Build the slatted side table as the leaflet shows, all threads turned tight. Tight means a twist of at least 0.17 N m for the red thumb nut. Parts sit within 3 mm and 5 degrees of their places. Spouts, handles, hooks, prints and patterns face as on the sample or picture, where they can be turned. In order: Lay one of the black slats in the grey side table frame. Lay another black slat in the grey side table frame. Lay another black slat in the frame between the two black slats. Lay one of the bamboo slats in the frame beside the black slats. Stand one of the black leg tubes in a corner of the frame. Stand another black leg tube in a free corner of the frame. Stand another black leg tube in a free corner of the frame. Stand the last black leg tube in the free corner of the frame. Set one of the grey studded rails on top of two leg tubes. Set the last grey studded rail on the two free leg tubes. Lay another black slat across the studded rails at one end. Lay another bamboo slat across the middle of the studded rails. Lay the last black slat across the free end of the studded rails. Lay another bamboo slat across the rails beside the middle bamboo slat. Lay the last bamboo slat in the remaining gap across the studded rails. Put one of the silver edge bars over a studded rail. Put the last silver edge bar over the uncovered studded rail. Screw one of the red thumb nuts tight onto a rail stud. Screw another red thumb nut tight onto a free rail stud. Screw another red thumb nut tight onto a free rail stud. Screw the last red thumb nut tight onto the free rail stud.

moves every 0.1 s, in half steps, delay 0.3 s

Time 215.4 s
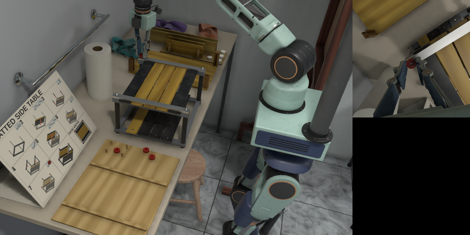C539 R481707618499600501577501436023e538606557

R502506499497608499500
R502506499497600499500
R502506499499562498500
R502506499499522498500
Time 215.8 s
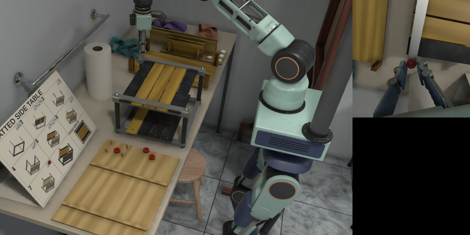C539 R481707617499600501507501400023e535606554

hold
hold
R502506499499486498510
R502506499500466500508
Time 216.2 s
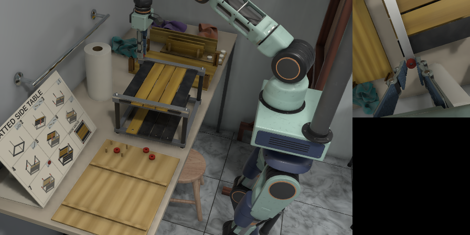C539 R481707617499600501469501405023e533607551

R502506499500436500500
R500500500500408500500
R500500500500396500500
R501500502500392500500
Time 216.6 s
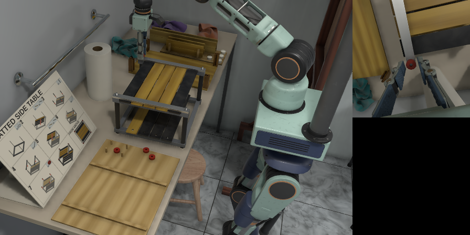C539 R481708617499600501487501401031e533607552

R500498500500392500500e520494521
R500498500500392500500
R500500500500394500500
R500500500500394500500
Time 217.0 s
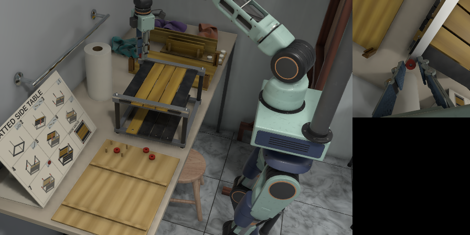C539 R481708617500600501561501421031e536606555

R500500500500394500500
R500500500500396500500
R500500500500392500500
R500500500500392500500
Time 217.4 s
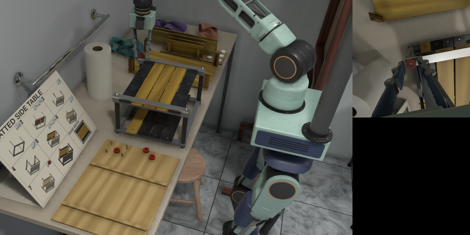C539 R481708617500600501599500489031e540606559

R500500500500394500500
R500500500500394500500
R500500500500394500500
R500500500500394500500
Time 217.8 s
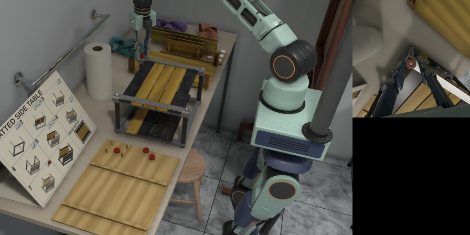C539 R481708617500600501576500565031e543606563

R500500500500394500500
R499500498500394500500
R500500500500396500500
R500500500500392500500e520508521
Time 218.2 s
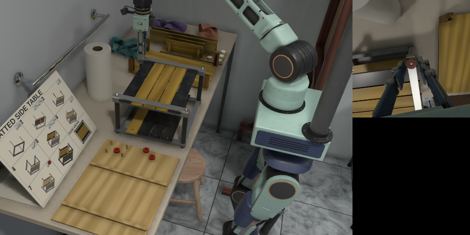C539 R481708617500600501504499600031e546606566

R500500500500392500500
R500500500500394500500
R498500501501394502500
R500500500500396500500
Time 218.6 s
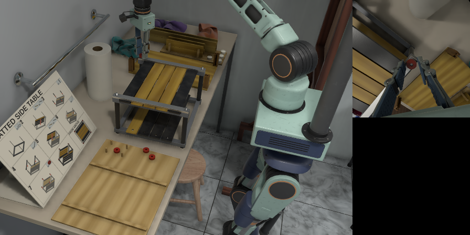C539 R481708617500600501431500572031e549608570

R500500500500392500500
R500500500500394500500
R500500500500394500500
R500500500500402500500
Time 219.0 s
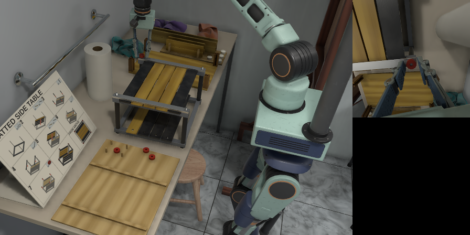C539 R481708617500600501400500499031e552610573

R500500500500438500500
R500500500500478500500
hold
hold
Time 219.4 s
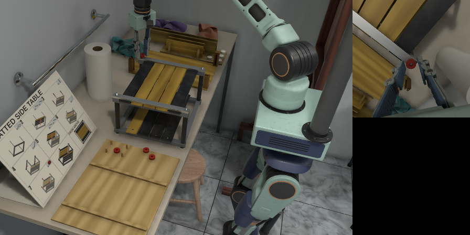C539 R481708617500600501427500432031e554612576

R500498500500514500488
R500496500500532500500
R500498500500564500500
R499500498500592500500
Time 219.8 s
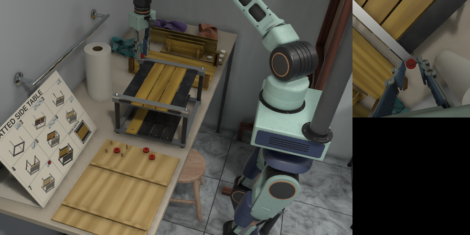C539 R481708617500600500429500430031e555612576

R499500498500602500500e493492490
R499500498500604500494
R500500500500606500500
R499500498500606500500
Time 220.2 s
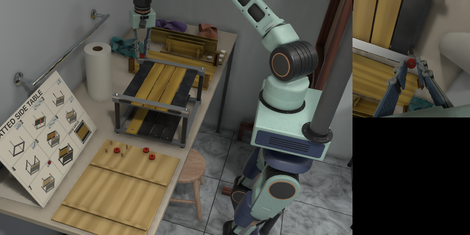C539 R481707618500600501403500476023e553610574

R499500498500606500500
R499502498500604500500
R499502498500604500500
R499502498500606500500
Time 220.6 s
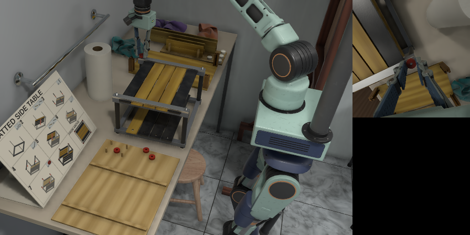C539 R481707618500600501416500554023e551609572

R500502500500604500500
R500502500500604500500
R500502500500604500500
R499502498500606500500
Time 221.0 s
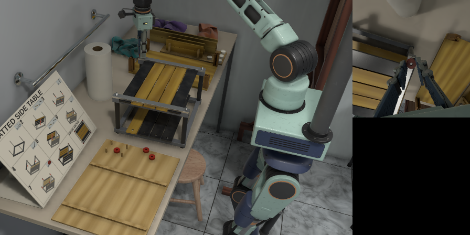C539 R481707618500600501480499598023e548607568

R501502497500604500500
R502502499500606500500e492498489
R502502499498606501500
R502502499498606501500
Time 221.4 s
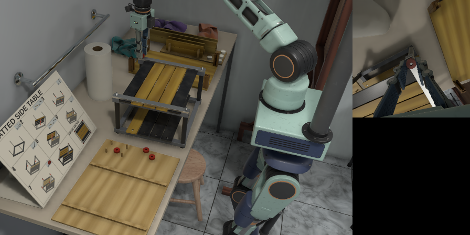C539 R481707618500600501556499583023e544606564

R502502499498606501500
R502502499498604501500
R502504499500604500500
R502504499500604500500
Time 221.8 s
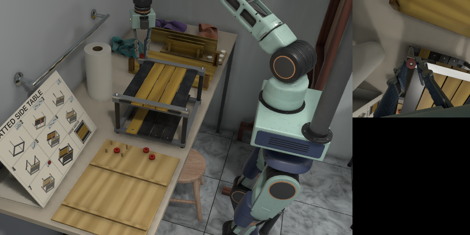C539 R481707618500600501598500517023e542605561

R502504499500604500500
R502504499500606500500
R502504499500606500500
R502504499500604500500
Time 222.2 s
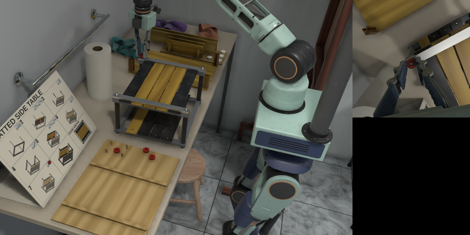C539 R481707618500600501581501442023e538606558

R502504499499606498500
R502504499499606498500
R502504499499604498500
R502504499497598499500
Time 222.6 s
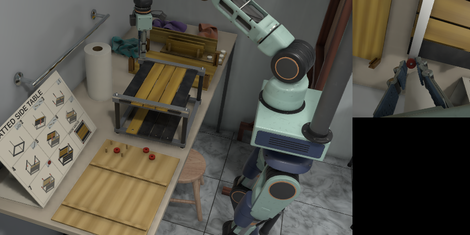C539 R481707617499600501514501401023e535606554

R502504499498560501500
hold
R502504499499502498500
hold
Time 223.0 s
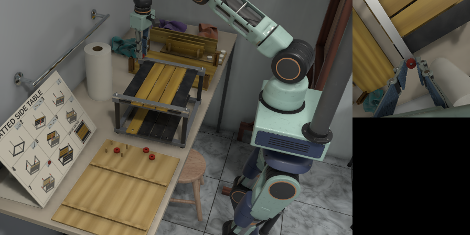C539 R481707617500600501444501417023e532608551

hold
R502504499498486501510
R502504499500468500508
R502504499499436498500
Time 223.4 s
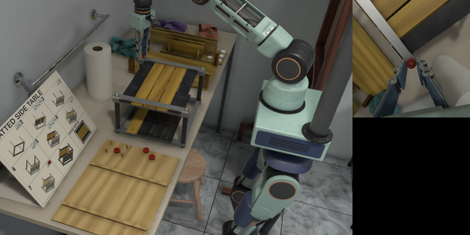C539 R481707617500600501441501419023e531608550

R500500500500408500500
R501498502500398500500
R501498502500396500500
R498500501500396500500
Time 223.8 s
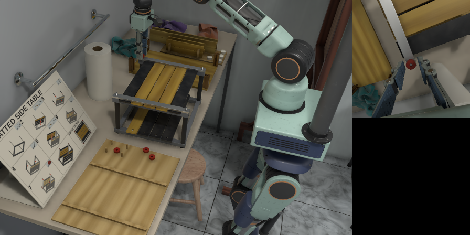C539 R481708617500600501473501404033e532608551

R500500500500394500500e518494522
R500498500500394500500
R500498500500396500500
R499500498500396500500
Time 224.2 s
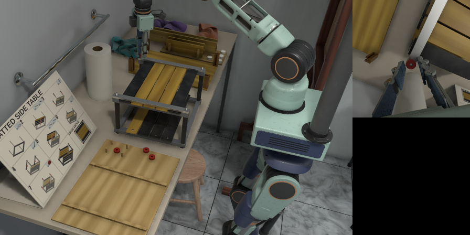C539 R481708617500600501550501413031e535607555

R500502500500396500500
R500500500500396500500
R500500500500396500500
R500500500500396500500
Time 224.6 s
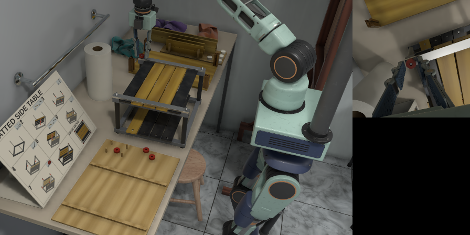C539 R481708617500600501597500475031e539605558

R500500500500394500500
R500500500500396500500
R500500500500398500500
R500500500500396500500
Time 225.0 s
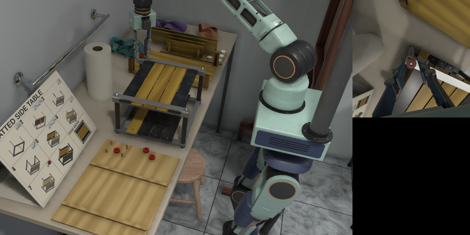C539 R481708617500600501585500553031e542605562

R500500500500396500500
R500500500500396500500
R500500500500394500500
R500500500500394500500
